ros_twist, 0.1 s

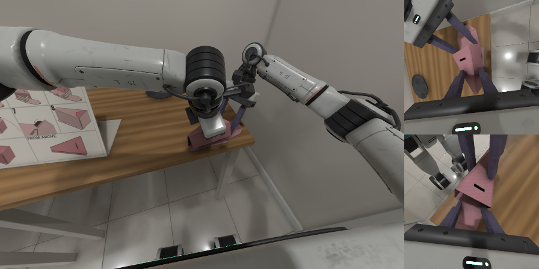R 503 -148 18, -26 34 -90, 79 61 0, 59. L 453 -72 73, 41 -10 -90, -90 -21 -39, 43. Base. Head -9 49. Camera 146 -11 403, 66 -10 -75, -15 -99 0

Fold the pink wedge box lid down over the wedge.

right_twist: {linear: {x: 0.000, y: 0.000, z: 0.000}, angular: {x: 0.00, y: 0.00, z: 0.00}}
right_gripper: {position: 0.060}
left_twist: {linear: {x: -0.009, y: -0.003, z: -0.003}, angular: {x: 0.24, y: -0.44, z: -0.01}}
left_gripper: {position: 0.042}
cmd_vel: {linear: {x: 0.000, y: 0.000}, angular: {z: 0.00}}
head: {pan: 0.00, tilt: 0.00}
